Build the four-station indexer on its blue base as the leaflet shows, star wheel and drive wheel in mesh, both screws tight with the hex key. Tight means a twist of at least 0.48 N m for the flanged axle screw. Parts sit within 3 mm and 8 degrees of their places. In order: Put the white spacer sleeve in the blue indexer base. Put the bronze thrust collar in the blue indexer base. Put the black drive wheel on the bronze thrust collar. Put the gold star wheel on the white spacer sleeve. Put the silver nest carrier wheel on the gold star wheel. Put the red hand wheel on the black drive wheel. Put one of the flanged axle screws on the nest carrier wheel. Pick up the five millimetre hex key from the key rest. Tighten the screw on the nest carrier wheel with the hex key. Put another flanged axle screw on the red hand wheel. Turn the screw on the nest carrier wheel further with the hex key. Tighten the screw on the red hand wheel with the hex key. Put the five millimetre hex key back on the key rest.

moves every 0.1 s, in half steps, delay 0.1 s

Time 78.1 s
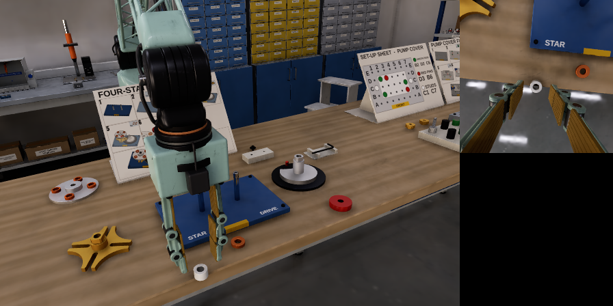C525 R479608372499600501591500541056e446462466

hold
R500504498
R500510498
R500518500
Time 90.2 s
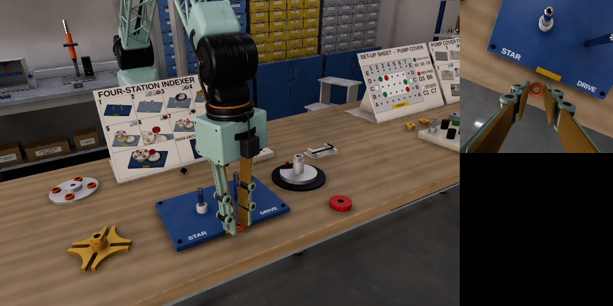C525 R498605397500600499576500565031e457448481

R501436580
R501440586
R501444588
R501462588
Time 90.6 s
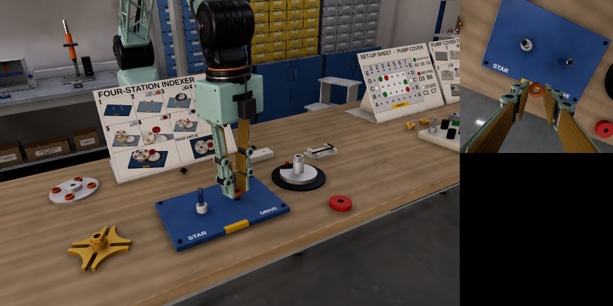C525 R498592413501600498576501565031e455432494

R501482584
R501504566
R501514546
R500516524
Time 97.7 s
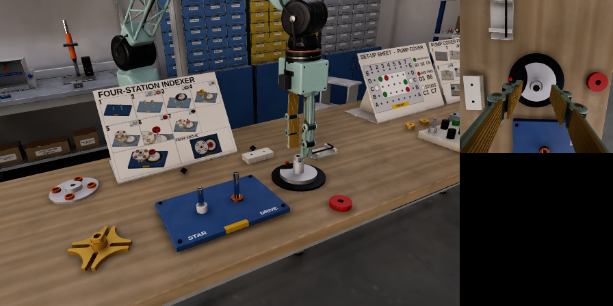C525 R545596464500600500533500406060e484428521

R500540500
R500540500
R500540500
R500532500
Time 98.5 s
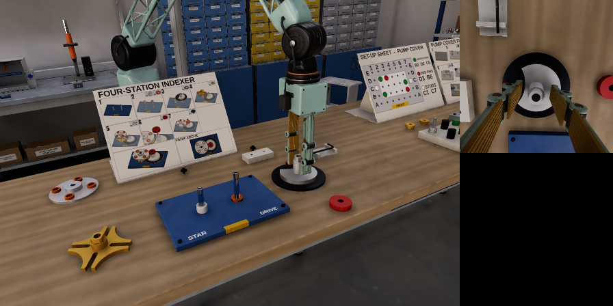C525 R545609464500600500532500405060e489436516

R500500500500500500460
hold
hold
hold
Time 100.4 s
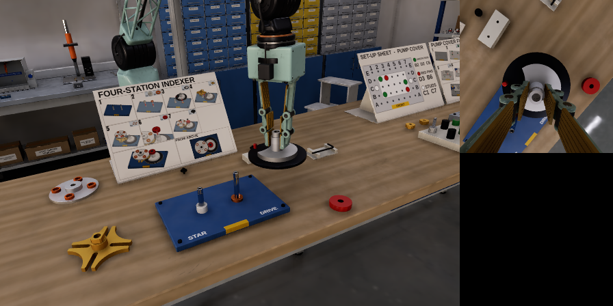C525 R526583451501600500584499446031e468420518

R415488443498438502500
R413502443498438502500
R417506445498442502500
R435508457498456502500
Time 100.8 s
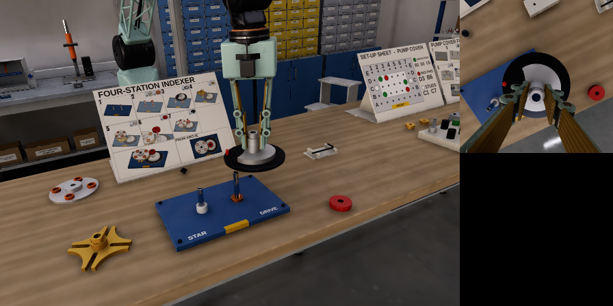C525 R509580440501600501599499489031e458418513

R456510469498470502500
R478508484498484504500
R492504494
hold
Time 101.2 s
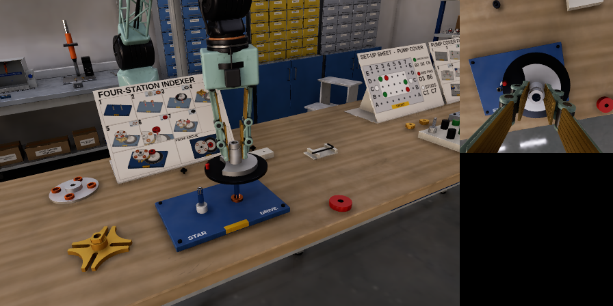C525 R498583433501600501599499513031e453419508

R502496502
hold
hold
R500496500
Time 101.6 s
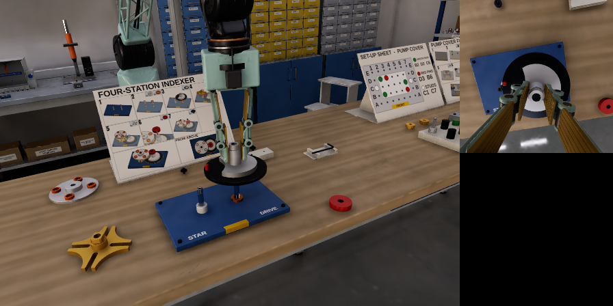C525 R499583433500600500599500513031e454419508

R500500500500498498500
R500504502500494498500
R500506502500490500500
R500504502500482500500
R500504500500474500500
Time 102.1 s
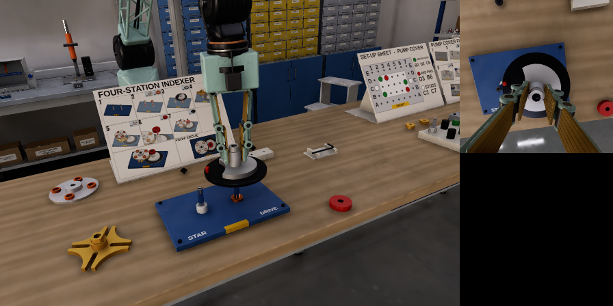C525 R498585433500600500599500517031e454420507

R498504500500470500500
R500504500500470500500
R500502500498476500500
R500498502498484500500
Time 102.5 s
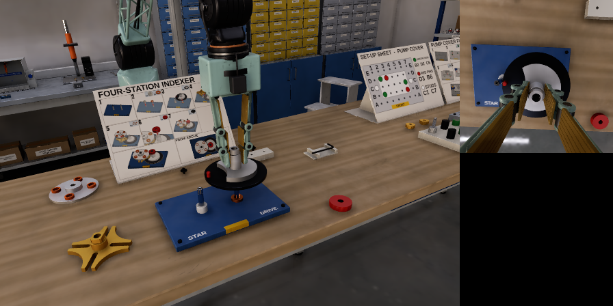C525 R498586433500600500593500537031e454421507

hold
hold
R500496500502500500500
hold
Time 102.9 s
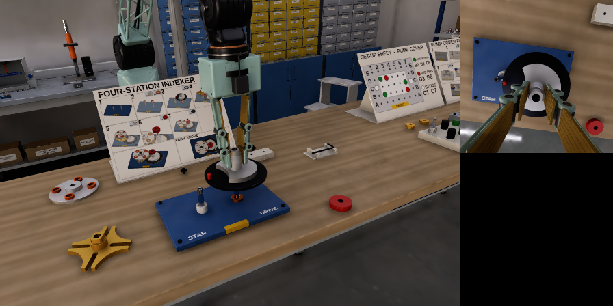C525 R498587433500600499590500543031e454420507

hold
R500502500
R500510500
R500524500
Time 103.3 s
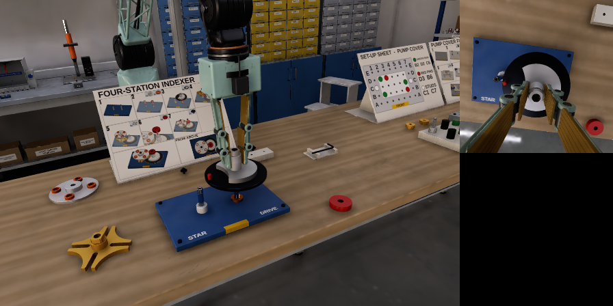C525 R498587433500600500590500543031e454421506

R500534500
R500540500
R500538500
R500536500
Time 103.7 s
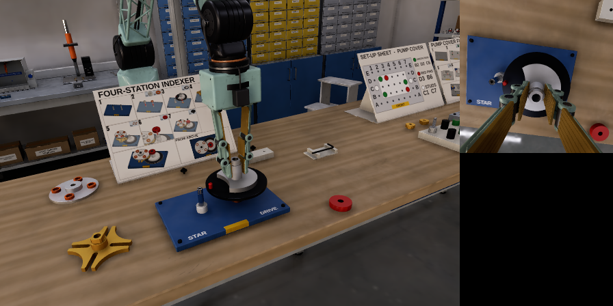C525 R498595433500600500590500543031e456424503

R500534500
R500526500
R500516500
R500506500
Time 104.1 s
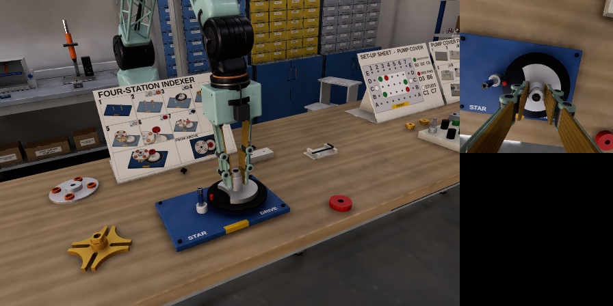C525 R498602433500600500590500543031e458429500

R500502500
hold
hold
R500500500500498500500
R500500500500496500500
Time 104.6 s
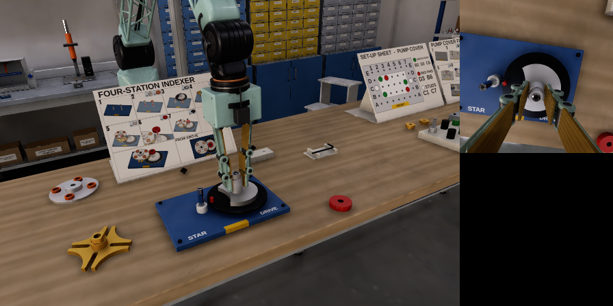C525 R498604433500600500590500543031e459429499

R500500500500496500500
R500504500500496500512
hold
hold
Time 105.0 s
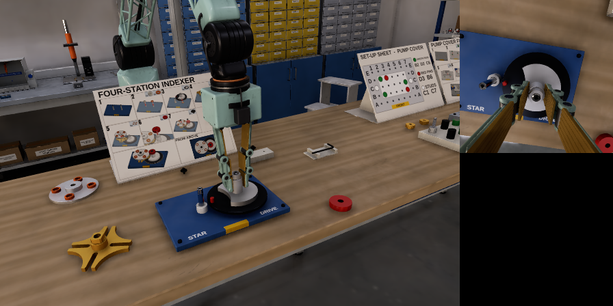C525 R498604433500600500589500546031e459430499

hold
hold
hold
R500498500
R500488500
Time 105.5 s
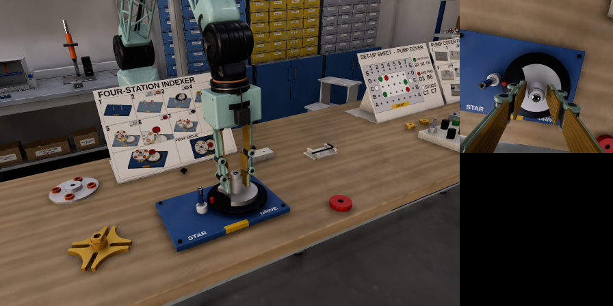C525 R498604433500600500589500546044e459430499

R500474500
R500450500
R498434500
R488428494
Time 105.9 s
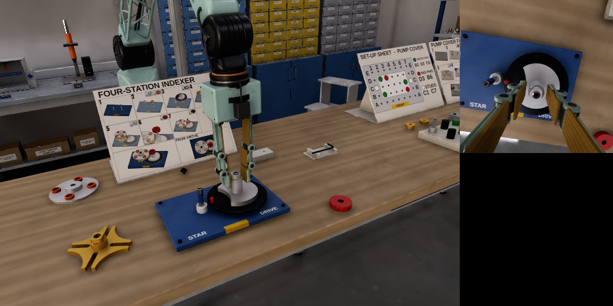C525 R498599433500600500589500546044e457427501

R472438488500500500521
R446460473
R419480463
R403500451
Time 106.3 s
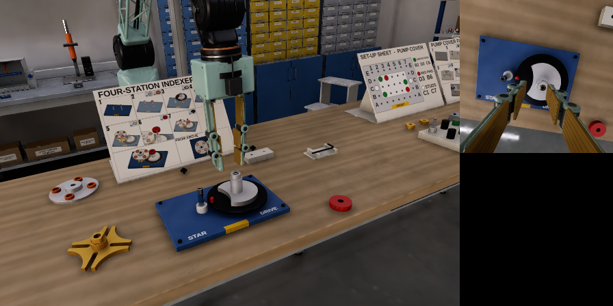C525 R493586431501600499589500546046e451420506

R397508452
R395518450
R395526450
R395530450
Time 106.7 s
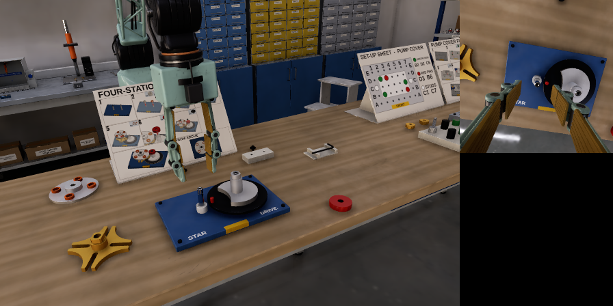C525 R473587420501600500589499546065e439421499

R397530452
R397530452
R397530450
R395532450
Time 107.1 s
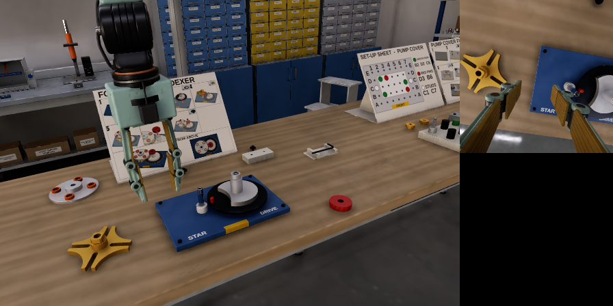C525 R451593410502600500589498546065e428425490

R397530452
R401530453498500504500
R409528455
R431522465
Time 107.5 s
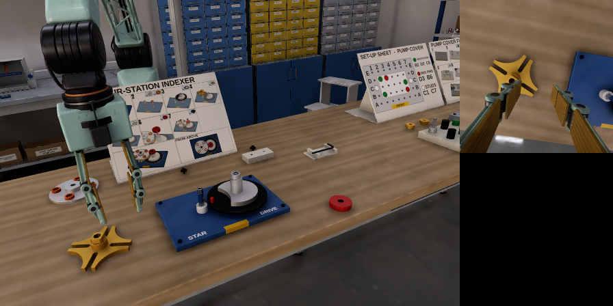C525 R430600400501600501589498546065e416431482

R454512477
R478506490
R494502496
R502500500
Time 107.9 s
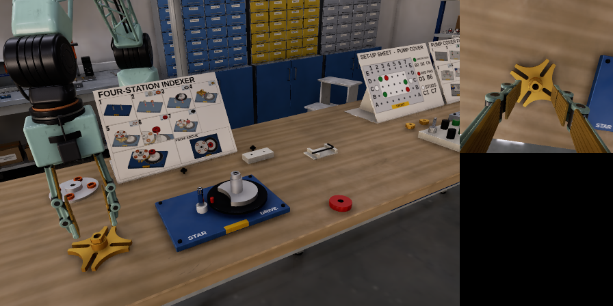C525 R419603395501600501589499546065e410435478

hold
hold
hold
R500506500
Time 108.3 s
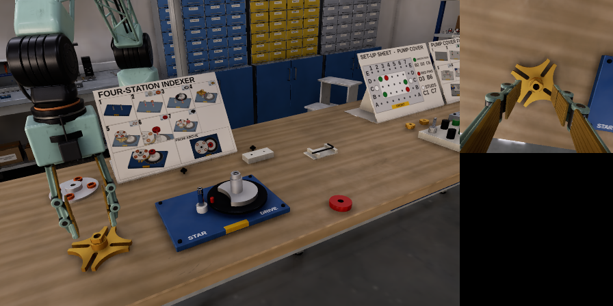C525 R420603395500600500589500546065e411435478

R500512500
R500522500
R500530500
R500536500
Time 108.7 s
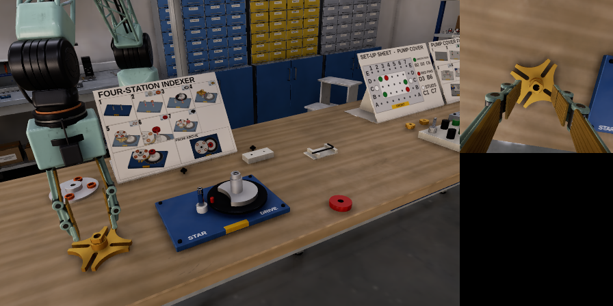C525 R420605395500600500589500546065e411436477

R500538500
R500528500
R500520500
R500510500
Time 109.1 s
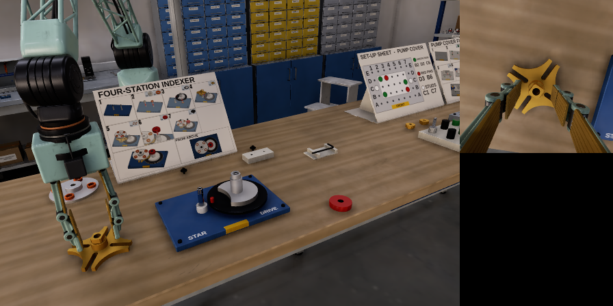C525 R420612395500600500589500546065e411440474

hold
hold
R500500500500500500460
R500500500500500500460
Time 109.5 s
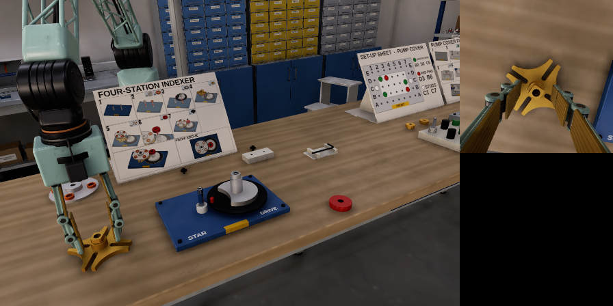C525 R420613395500600500589500546065e411441473

R500500500500500500460
R500500502500500500462
hold
R500500500
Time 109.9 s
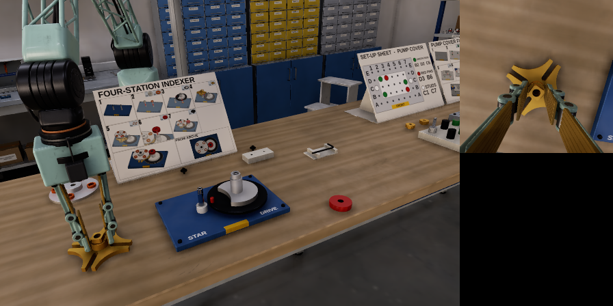C525 R420613395500600500589500546035e411441473

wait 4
R502490502
R508478504
R524456512500498500500
R544442519500496500500
R566432531500494500500
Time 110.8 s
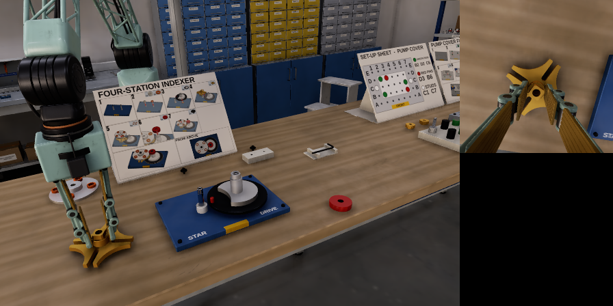C525 R422610396500600500588500547035e412438475

R581432539500494500500
R589436543502494500500
R591440545502494500500
R591442543502494498500
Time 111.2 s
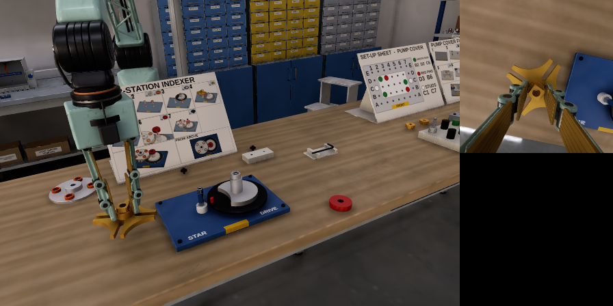C525 R437598403499600499587501550035e421429485

R591442543502492498500
R591450543502492498500
R591462543502494498500
R589486543502494498500
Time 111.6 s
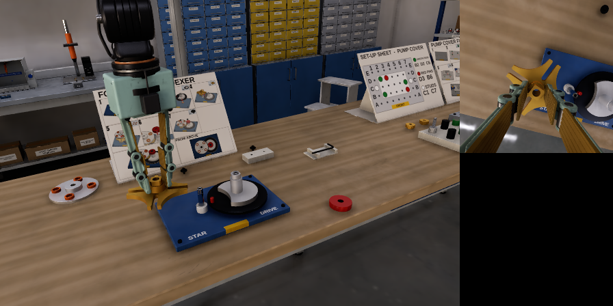C525 R456587412499600499584501554035e431421495

R587508541502494498500
R570522531502494498500
R548522523
R524514512
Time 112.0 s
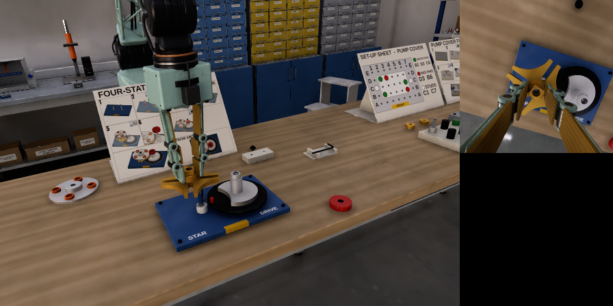C525 R473588420499600500582501558035e440421499

R508508504
hold
hold
hold
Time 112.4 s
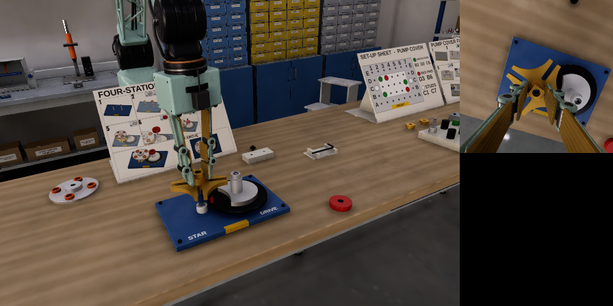C525 R476591422500600500581500558035e442423498

R500498500
R502502500500498500500
R502506500500490500500
R500506500500482500500
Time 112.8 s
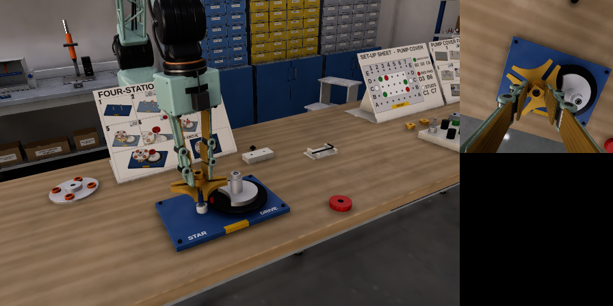C525 R476591422500600500581500559035e442423498

R500506500498470500500
R500504500498464500500
R500502502500468500500
R500500500500478500500
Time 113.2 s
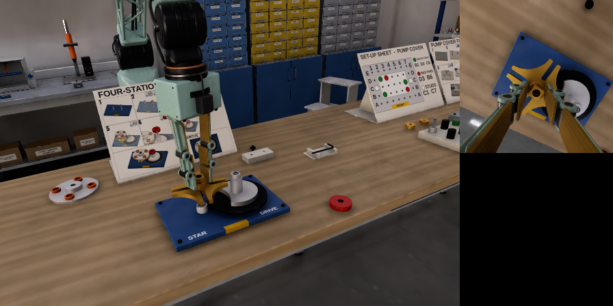C525 R476594422500600499568500573035e443424497

R500498500500490500500
R500496500500496500500
hold
R500494500
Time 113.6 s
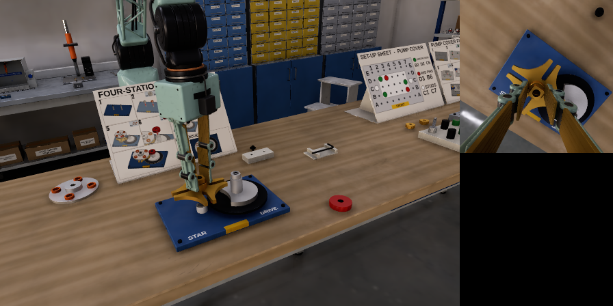C525 R476595422500600500560500580035e443424497

hold
R500500500
R500510500
R500522500
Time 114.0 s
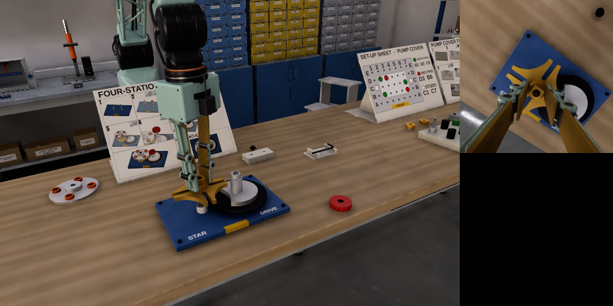C525 R476595422500600500560500580035e443424497

R500528500
R500524500
R500518500
R500510500
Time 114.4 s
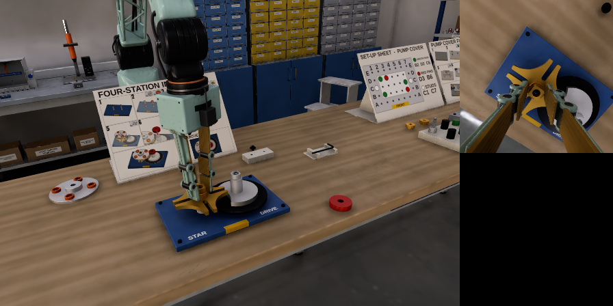C525 R476601422500600500560500580035e444428494

R500510500
R500508500
R500508500
R500504500
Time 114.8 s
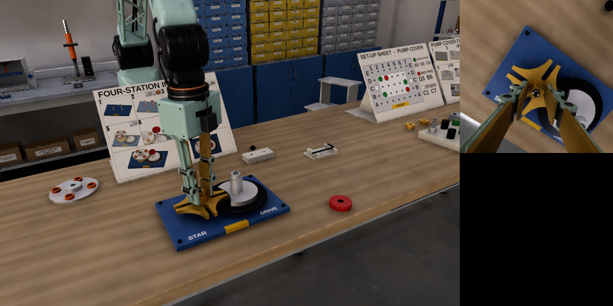C525 R476604422500600500560500580035e445429492

R500500500
hold
hold
R500504500500500500513
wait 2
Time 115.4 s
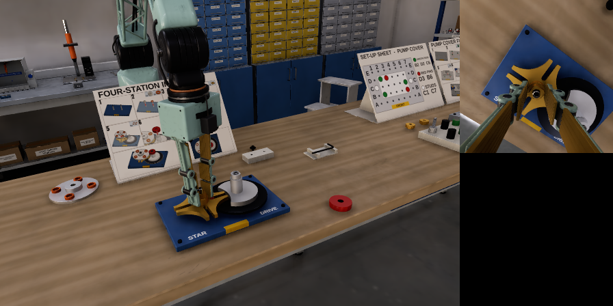C525 R476605422500600500560500580037e445430492

hold
hold
hold
R498494502
R492488504
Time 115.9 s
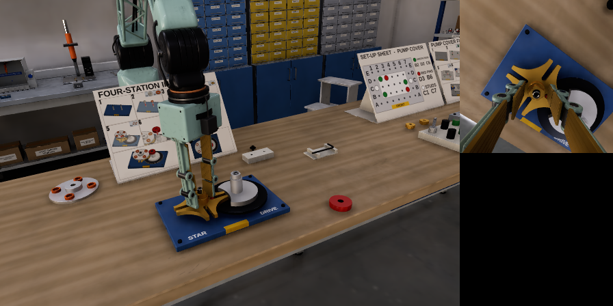C525 R476606422500600500560500580049e446430491

R474480510500500500527
R450476519
R422476529
R403482537500498500500
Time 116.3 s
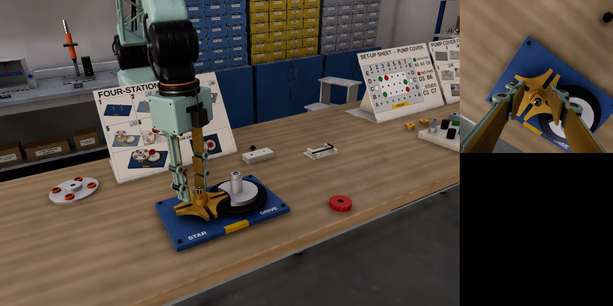C525 R469601425500600499560500580049e442426494

R395490542
R391496544
R391500544
R391506542
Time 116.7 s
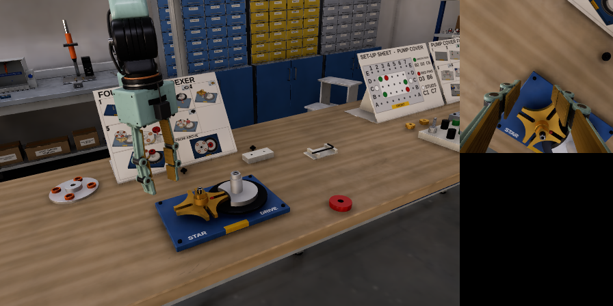C525 R447600433501600498559500580074e429418498

R391510542504498504500
R391512542
R391510542502498504500
R391512542
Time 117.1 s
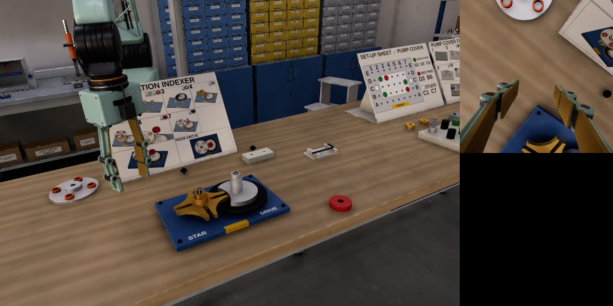C525 R425601442502600499559500581076e416414500

R391512544
R391512544502498504500
R391510542
R391512542
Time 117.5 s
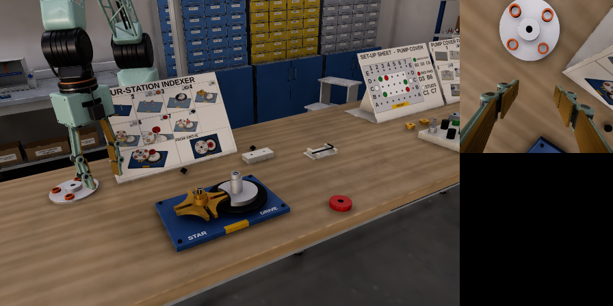C525 R403604450502600499557500582076e402412501

R393512542
R397512540
R412510531502498504500
R438508525
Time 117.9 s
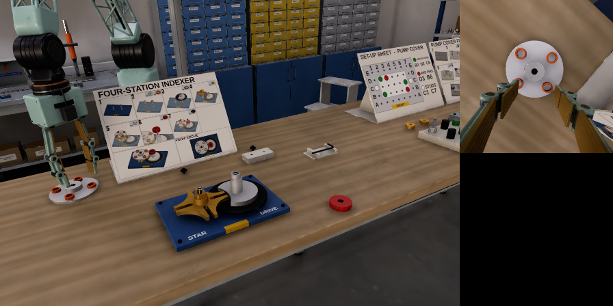C525 R381606458502600499557500582076e387411503

R466504515
R486502504
hold
hold
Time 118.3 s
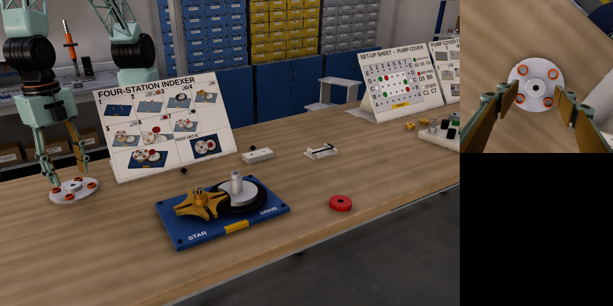C525 R375607461501600500557500582076e381412503

R500500500
R500502500
R500506500
R502512498
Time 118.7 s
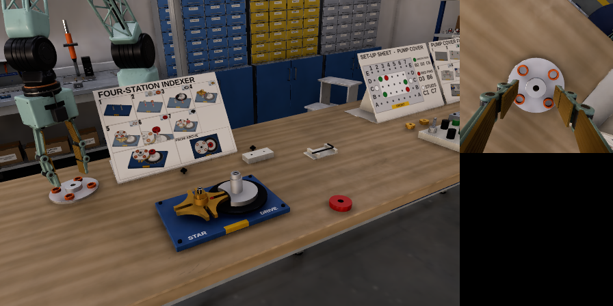C525 R375607461500600500557500582076e381412503

R502518496
R502520496
R502522498
R502520500
